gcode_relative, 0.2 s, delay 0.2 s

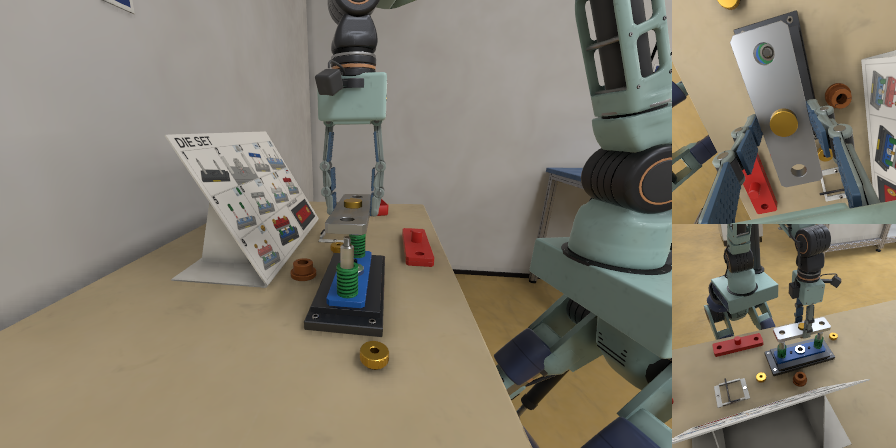R 505 -2 160, 0 0 -100, 97 -23 0, 55. Base. Camera 565 467 272, -7 -95 -30, -100 7 -1

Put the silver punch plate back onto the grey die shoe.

G91 G1 X0.3 Y-0.3 Z-11.8 A0.0 B0.0 C0.0 S45.7
